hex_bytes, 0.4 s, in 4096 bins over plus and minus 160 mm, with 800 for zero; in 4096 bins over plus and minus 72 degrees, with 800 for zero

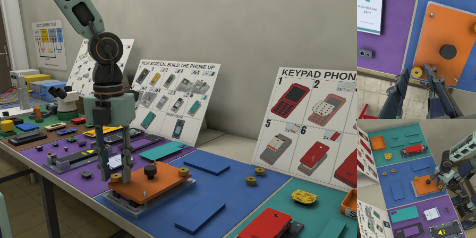R -154 305 636, 0 100 0, 97 0 -23, 39. Base. Camera 366, -1 27 96, 100 3 0

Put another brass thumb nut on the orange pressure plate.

8228686C38007FF7C8B6F800800800
